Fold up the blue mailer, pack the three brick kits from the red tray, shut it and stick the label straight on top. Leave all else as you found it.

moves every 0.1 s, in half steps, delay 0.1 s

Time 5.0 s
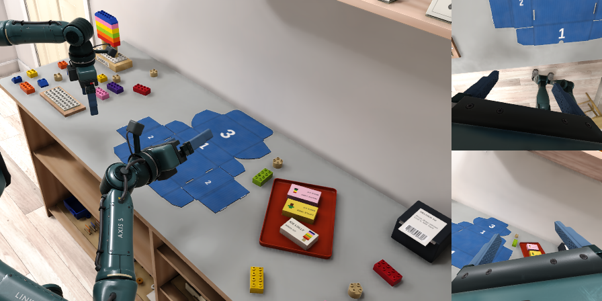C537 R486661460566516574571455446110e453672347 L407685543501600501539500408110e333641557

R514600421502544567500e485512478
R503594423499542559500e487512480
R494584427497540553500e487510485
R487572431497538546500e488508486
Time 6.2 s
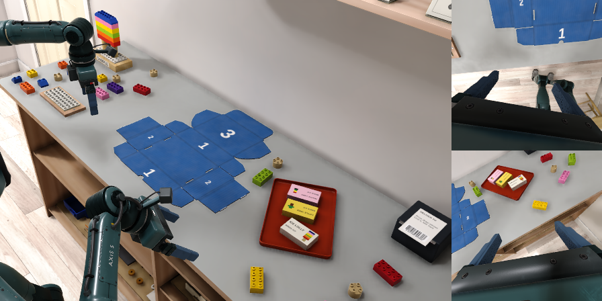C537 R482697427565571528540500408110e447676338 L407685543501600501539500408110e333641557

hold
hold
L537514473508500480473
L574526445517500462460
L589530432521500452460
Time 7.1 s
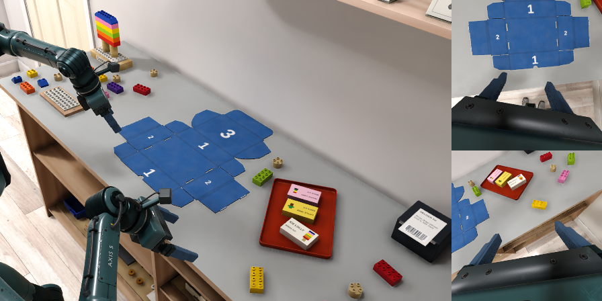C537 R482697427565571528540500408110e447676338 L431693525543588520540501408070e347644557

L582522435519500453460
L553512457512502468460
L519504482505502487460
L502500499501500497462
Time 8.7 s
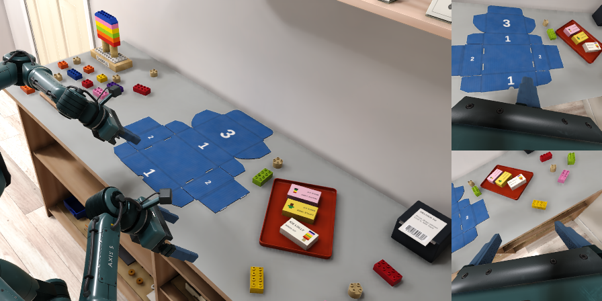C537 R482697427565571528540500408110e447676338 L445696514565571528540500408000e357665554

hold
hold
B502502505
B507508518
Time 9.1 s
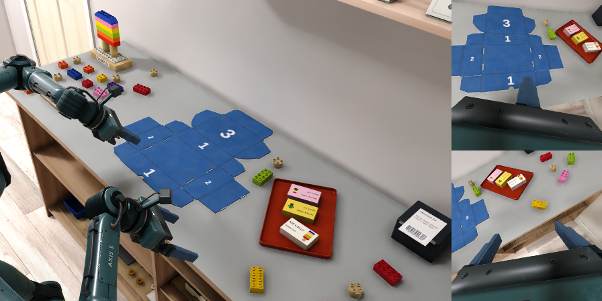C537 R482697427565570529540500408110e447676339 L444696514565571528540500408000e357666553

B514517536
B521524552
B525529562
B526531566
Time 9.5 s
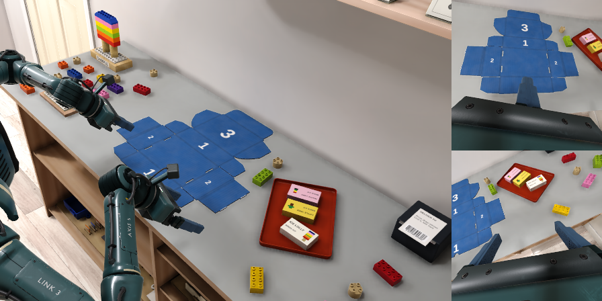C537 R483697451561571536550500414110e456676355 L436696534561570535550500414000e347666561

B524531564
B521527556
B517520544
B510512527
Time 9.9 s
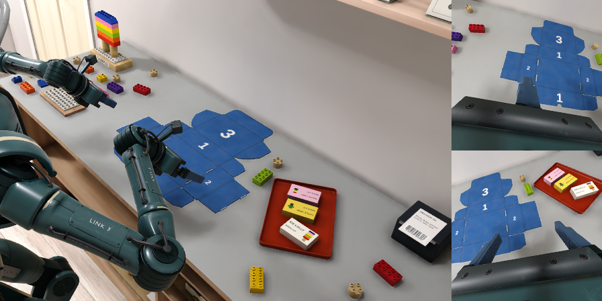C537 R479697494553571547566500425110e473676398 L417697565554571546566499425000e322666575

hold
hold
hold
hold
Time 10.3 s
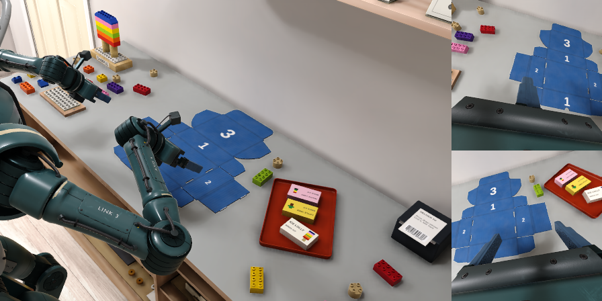C537 R478697496552571548567500426110e474676402 L415696567553570547567500426000e319666576

hold
hold
hold
R506538494487500513463 L501538502487500513500
R514574488474502530460 L503574505474502530500
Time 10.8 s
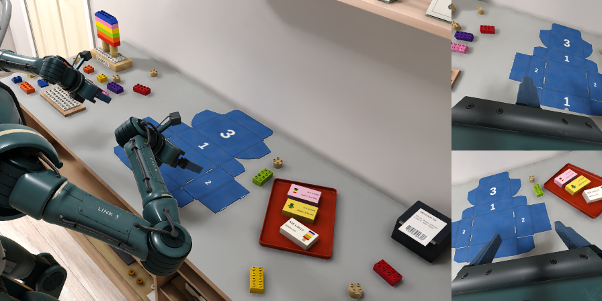C537 R478697496552571547567500426109e474676402 L415697567552571547567500426000e320667576

R517592486469502536460 L506592506467502537500
R514590485469502536460 L505588504469502536500
R513586484469502536460 L501586502467502534500
R513580484469502533460 L501580502469502533500
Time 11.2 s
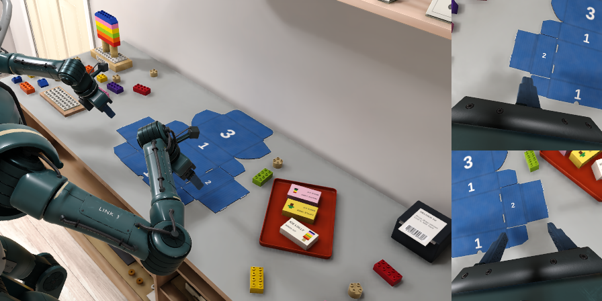C537 R481714494534589531566500425078e473678404 L416714568534589531566500425000e325670575

R508550490482500520460 L501550502482502520500
R502516496494500506460
R499498498500500500460 L500500500500500500500
R500498500500500500460 L500498500
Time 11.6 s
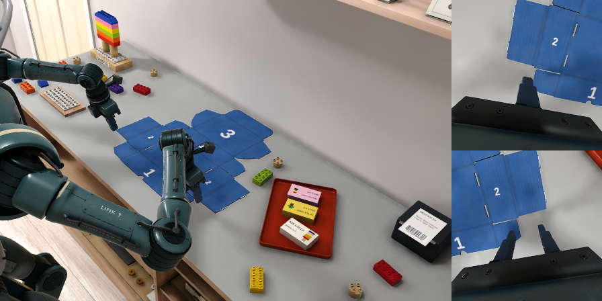C537 R483725492519597517566500425042e473680407 L416725569520597517565500424000e331673574

R501500502500500500467
hold
hold
R500504500 L500506500e501494502
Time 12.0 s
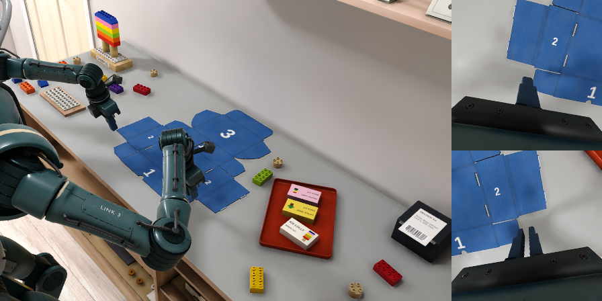C537 R483725492519597517566500425001e473680408 L416725569520597517566500424000e331673574

R499532503 L502534499
R496560505 L503560498
R493560504 L504560495
R495544503 L503542498
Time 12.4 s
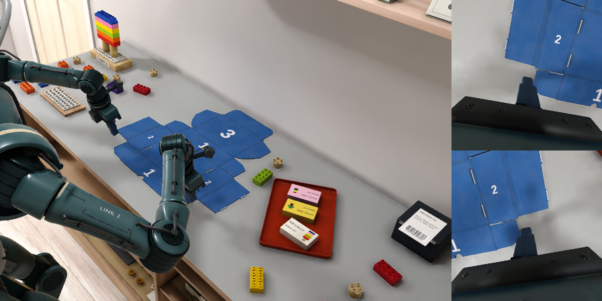C537 R483731492520597517566500425000e472683408 L416731568520597517566500424000e331674573

R498528501 L500526500
R500520500 L499518498
R500512500 L500510500
hold
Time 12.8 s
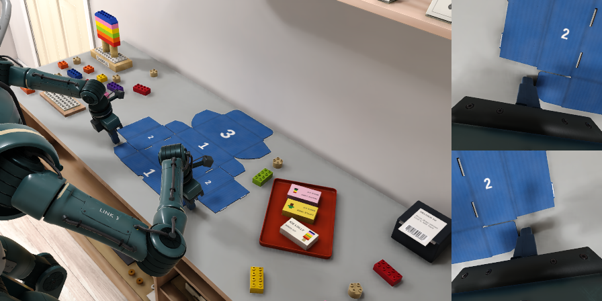C537 R482737493520596517566500425000e470685408 L416738568520596517566500424000e332677572

hold
R497508502e504496502 L503504498
R494504506 L506504494
R491504511 L511502488
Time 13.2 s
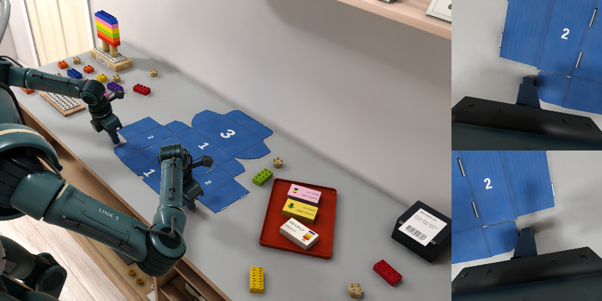C537 R482737493520596517566500424000e471684408 L416738568520596517566500425000e332677572

R487502513 L514502485
R491502511 L509502489
R493502507
hold
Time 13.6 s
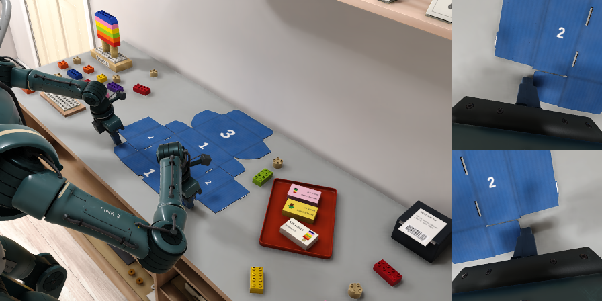C537 R481737494520597517566499425000e471685410 L418738566520596517566500425000e333678572

hold
R496488505502500503500 L504488495496500498500
R493472507506500506500 L507472493492500496500
R487454513510500508500 L511454488490500492500
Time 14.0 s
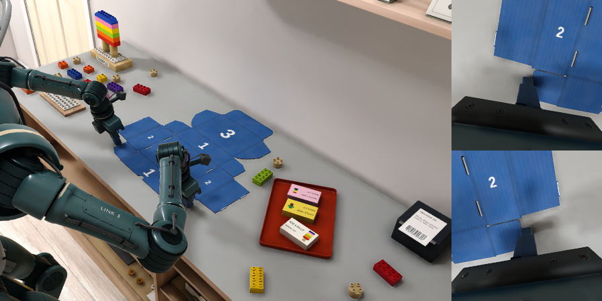C537 R481736495519597517565501424000e471684410 L418737566520597516566499425000e333677572

R486456515511500509500 L512456485492500491500
R502494499506498506500 L498496501
R518536480500498500500 L483534518500502500500
R515542483496500498500 L485542517502500503500
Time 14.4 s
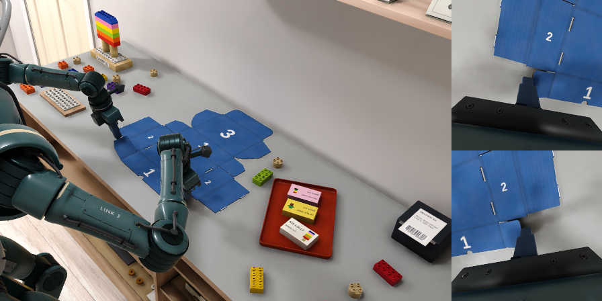C537 R480732495515596522566507425000e471684407 L418733566524596512566493425000e330677573

R499526498 L499526503
R492512510 L509512492e512500499
R491506511 L509506489
R493500507 L507500493
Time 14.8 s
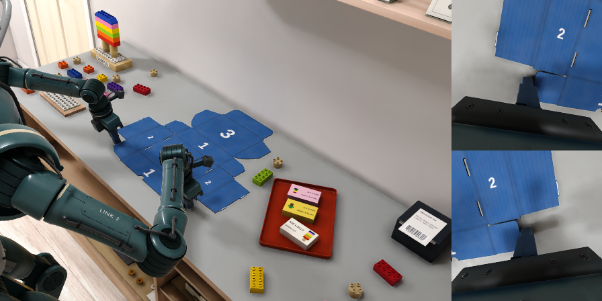C537 R480737495516597521566505425000e470685408 L418738566523597513566495425000e332678572

R494500502 L500500493
R481498489 L487498480
R465496473 L468496464
R450496459 L454496449
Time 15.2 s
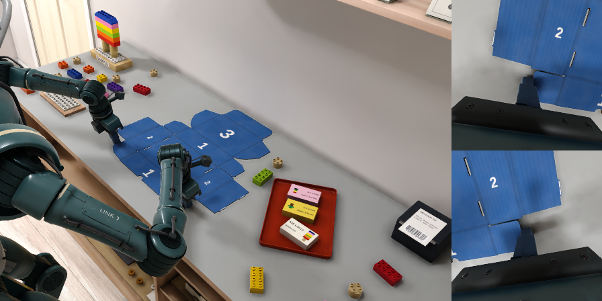C537 R478737493517597520565504425000e470685406 L416738564522596514566495425000e329678572

R440498451501498502500 L444500442500498500500
R438500448 L440500437
R438500448501498502500 L440500437
R445500455501498502500 L449500445
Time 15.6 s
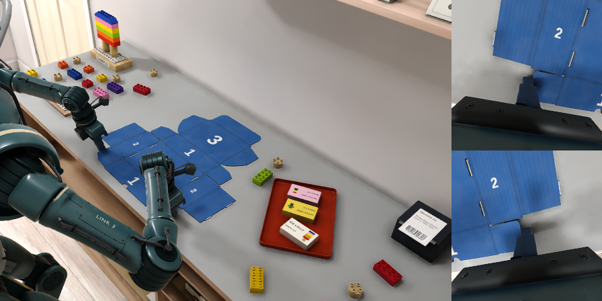C537 R468737484517596521566505425000e468685398 L406737554522596514567496426000e323678572

R454500464e496488469 L457502454
R471500479 L477500472
L494500487
hold
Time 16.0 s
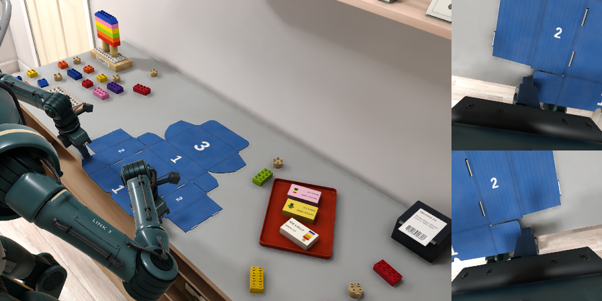C537 R460737476517596521566505425000e467683391 L397737546522596514567496426000e317679571

hold
R494484506505498504500 L504484492494500494500
R492470510508498509500 L508470490489500491500
R488462515513500513500 L513462487487500487500
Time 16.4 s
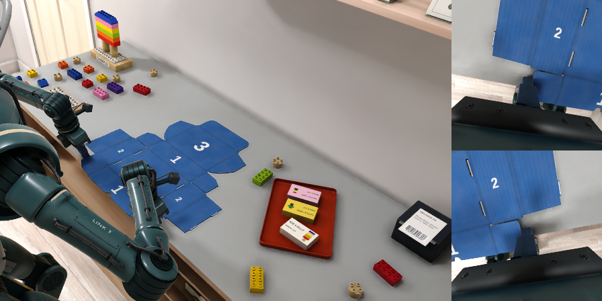C537 R460736476516596522567506426000e467682390 L397736545523596513567494426000e316678571

R483462518515500514500 L518464483487500487500
R479466522513500513500 L521466478487500487500e499488506
R476472526512500511500 L524470474488500489500e508492504
R472478531511500509500 L528478469489500491500
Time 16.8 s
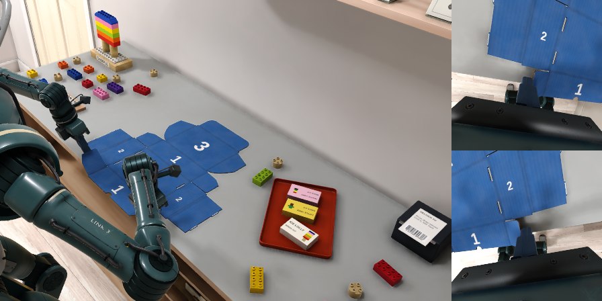C537 R457728479507595530566518427000e468680389 L400729542531595504566482427000e314675572

R471484532509500506500 L531484467492500491500
R467490534507500507500 L533492466493500493500
R467498537507500507500 L533500463493500493500
R467506537507500507500 L533506463493500493500
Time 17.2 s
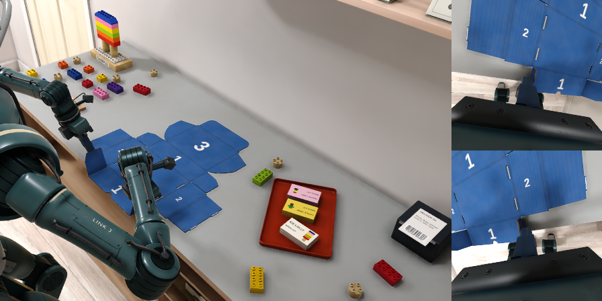C537 R450725487501593537564528428000e468684395 L407725535537593498564472429000e321678572

R467512537507500507500 L533512463493500493500
R466520535507500507500 L533520463491500494500
R467528534510500508500 L533528466490500492500
R473532528510500508500 L527532472492500491500
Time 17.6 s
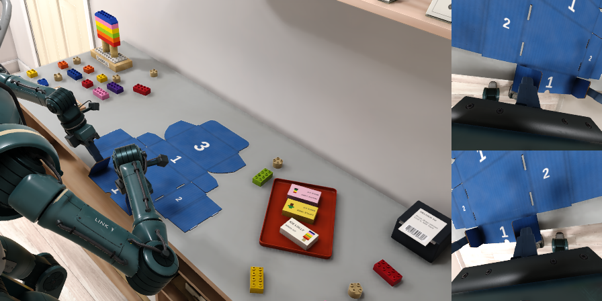C537 R443728494497591542563535430000e466690400 L414728527542591492563465431000e326684569

R480530521507500507500 L519532478493500493500
R487526513506500506500 L512528485494500494500
R491520508505500504500 L506520491497500495500
R496512505 L503512498
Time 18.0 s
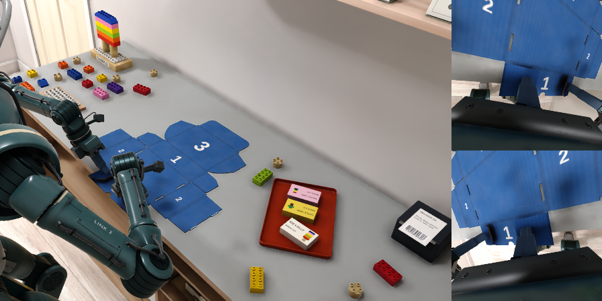C537 R439734498493588547561541432000e463694400 L417734522546588488561459433000e326688567

L502504499
hold
hold
R502480499495500496500 L500482500503500505500
R505456497492500491500 L498456504508500509500e528478513
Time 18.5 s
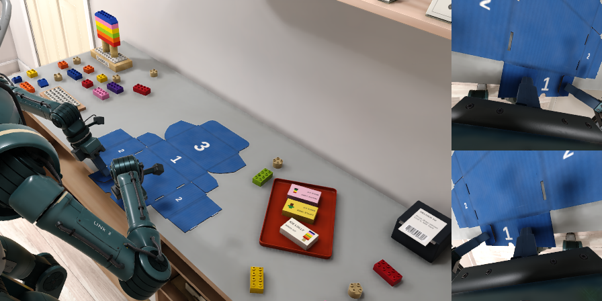C537 R439734499492588547561541432000e463694401 L417735522546588488561459433000e327688567

R515434490488500489500 L491432516512500511500e531462520
R528424484484500487500 L484424530515500514500
R559434494484500487500 L497436560515500514500
R588452508487500487500 L515452586513500513500
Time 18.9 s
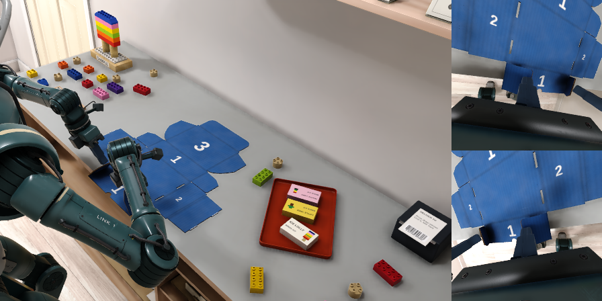C537 R442722497499592540563531429000e467689406 L416723525540592495564469430000e332682570

R602468515488498489500 L527466600513500513500
R604478519488500489500 L530476601512500511500
R596498520489500491500e516474523 L529496594511500509500
R589516522491500490500 L528516587510500508500
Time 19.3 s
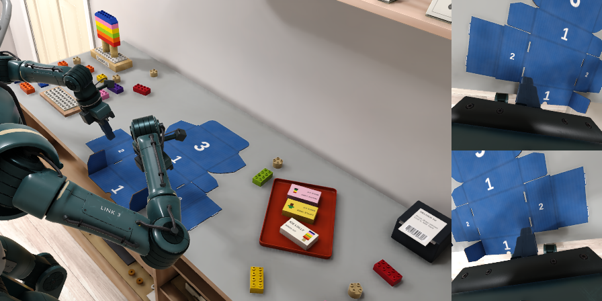C537 R464714500508595530566517427000e473681412 L421715548530595505566483427000e336673574

R587528521492500491500 L527528583508500509500
R586530519492500491500 L529530582507500507500
R586532519492500491500 L529530582509500506500
R584532521492500491500 L528530580509500506500e529492497
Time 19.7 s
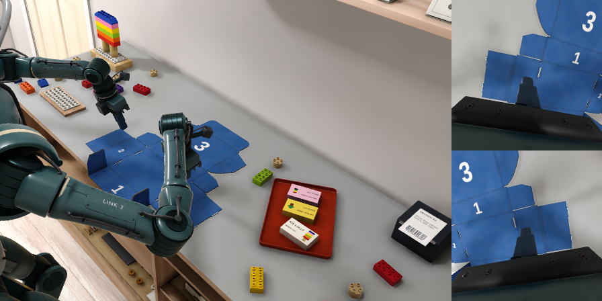C537 R481719503513596524567509426000e474680416 L426719564525596510567490426000e339673573

R584530521493500490500 L527530583510500508500
R580530518494500492500 L527528579509500506500
R548518511497500495500 L515518548505500504500
R518506505498500497500
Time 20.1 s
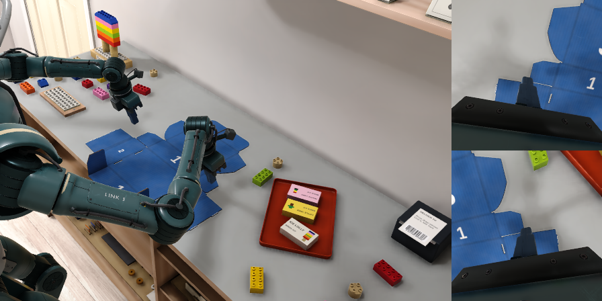C537 R500726508518597518567501426000e474678425 L433727582519597516567499426000e347672572

hold
L499500498
L500502500
hold
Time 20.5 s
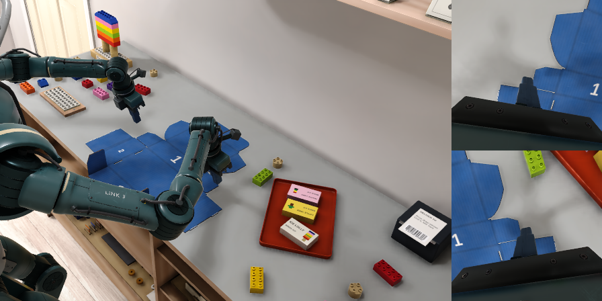C537 R501726508519597517567500426000e474678425 L433727583519597517567500426000e347672572

L502500499
hold
hold
hold
R497532502 L503534498
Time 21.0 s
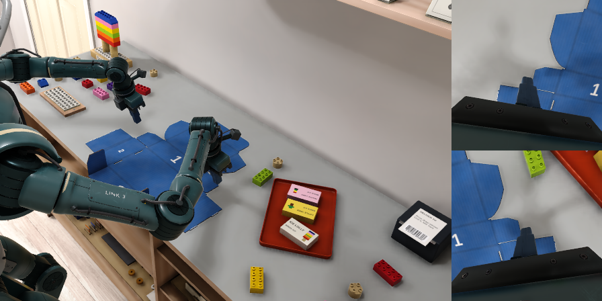C537 R501726508519597517567500426000e474678425 L433727583519597517567500426000e347672572

R496562505 L508562497
R496560505 L506562498
R499536503 L503536501
R500522500 L500522500
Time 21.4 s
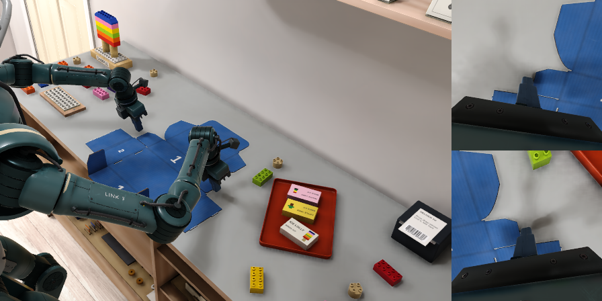C537 R500736509519597517567500426000e471682426 L434737582519597517567500426000e348676570

R500516500 L500516500
R500514500
hold
hold
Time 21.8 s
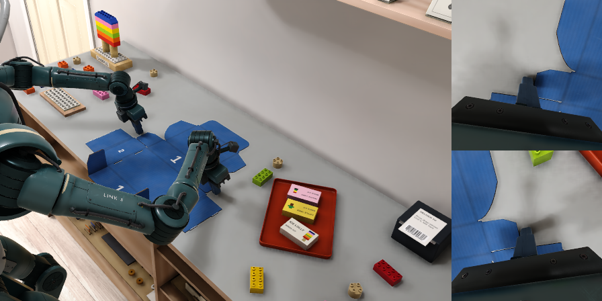C537 R500737509520596518567500426000e471683426 L434738582520597517567500426000e349677569

R498508504 L504510495
R494504506 L508506490
R489504512 L512504485
R487504516501500502500 L515504483
R489504512 L513504487
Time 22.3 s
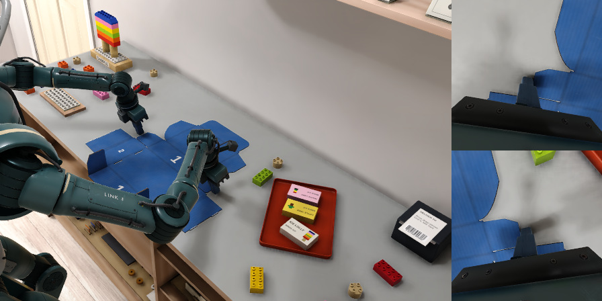C537 R499737510520597517567499426000e471683428 L435738581519597518567500426000e350677569

hold
hold
R493488507505500504500 L507488493497500495500
R491470508507500507500e509488492 L508472490493500493500
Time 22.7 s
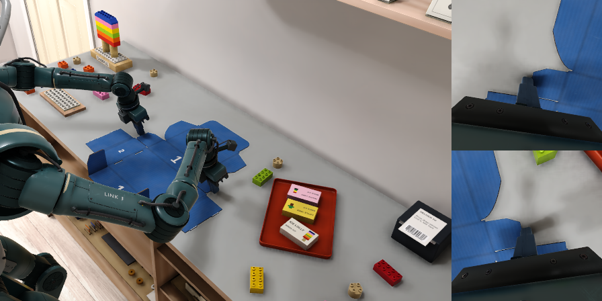C537 R499737510520597517567499425000e471683428 L436738581519597518567501426000e350677569

R488454515511498509500e512482492 L513456484491502490500e492482510
R485456517511498509500 L515456483489502491500
R500494500506498506500 L500494500495502496500
R515534483500500500500 L484536516500500500500
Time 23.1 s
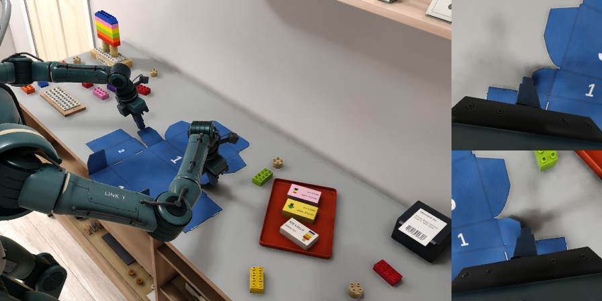C537 R498730511515596522567507426000e473681426 L436731580523596513567493426000e348674571

R513544484 L486544515501500502500
R502528499499500498500 L498526501
R494512509 L509510492
R490502509 L508504490
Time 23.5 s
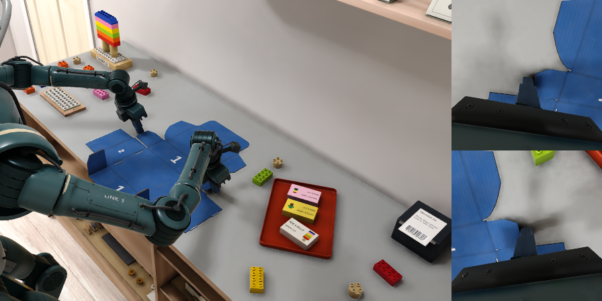C537 R499737510516596521567505426000e472683425 L435738581523597513567494426000e347677570

R491484508505500504500 L507484493498500497500
R490466509508500509500 L509468489492500491500
R487460513512500511500 L514458485487500487500
R483462518513500513500 L517462482487500487500
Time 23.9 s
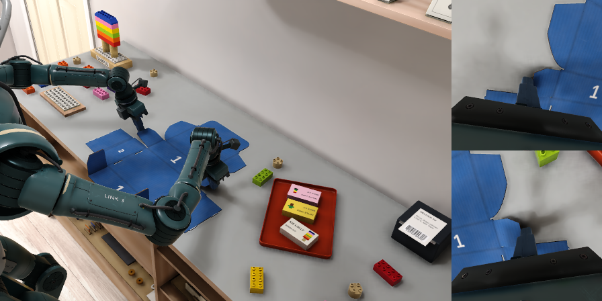C537 R497732512512596526566512426000e472682425 L437733579527596509567488427000e347676570

R480466523513500513500 L520466477488500489500
R476470528512498511500 L524472472488502489500
R472478531511498509500 L529478468489502491500
R472484533510500508500 L529486468492500491500
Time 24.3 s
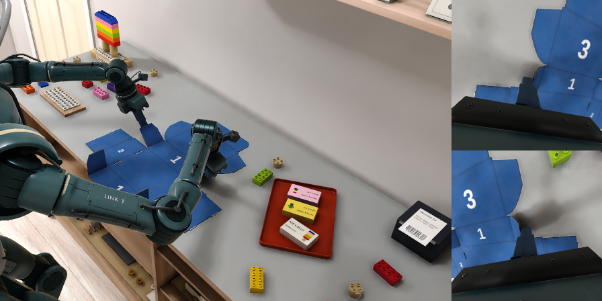C537 R494726516505594533565522428000e472682425 L441727575533594501565478427000e346676571

R467492534507500507500 L531492467493500493500
R466498535507500507500 L531500464493500493500
R467506537507500507500 L533506463493500493500e520506491
R465512538507500507500 L536512461493500493500
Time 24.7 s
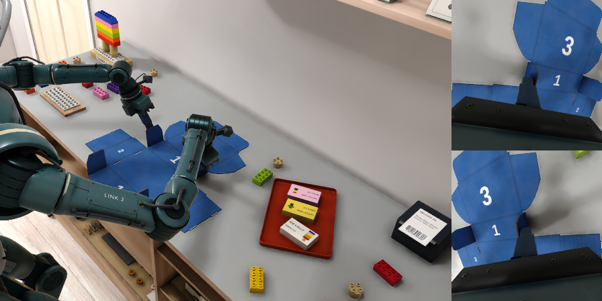C537 R486725524499592539564531429000e470684430 L448726567539592496564470429000e351677568

R467520537507500507500 L535520462493500493500
R469528536510500508500 L533526466490500492500
R474530530510500508500 L525530473490500492500
R480532521507500507500 L520532479493500493500
